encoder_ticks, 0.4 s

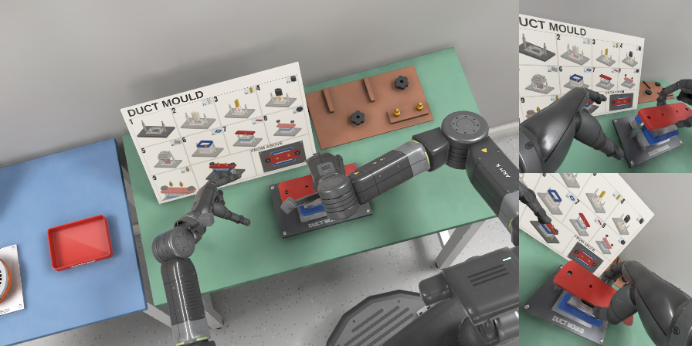R joints 68 14 -78 104 33 -110 97, 456 -10 139, 1 -2 -100, 93 -36 1, 48, tips 15 14 124, 24 76 125, 6 77 125, -10 42 56, -22 42 51. L joints 46 43 -41 81 100 -57 8, 531 164 142, -26 -70 -67, -94 34 0, 96, tips 15 11 123, 24 -102 125, 6 -105 125, -10 -40 66, -21 -39 59. Torso joints 366. Base. Camera 27 275 1641, 33 -12 -94, -56 -82 -10
2827,2204,1161,3236,2419,796,3147,48,15,14,124,24,76,125,6,77,125,-10,42,56,-22,42,51,2568,2542,1577,2967,3190,1396,2137,96,15,11,123,24,-102,125,6,-105,125,-10,-40,66,-21,-39,59,366,0,0,2048

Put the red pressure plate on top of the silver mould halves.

2823,2204,1156,3234,2414,801,3144,33,18,50,115,22,58,121,6,58,119,-10,42,56,-22,42,51,2568,2543,1577,2968,3190,1396,2137,96,15,10,124,23,-104,125,6,-105,125,-10,-40,66,-21,-39,60,366,0,0,2048
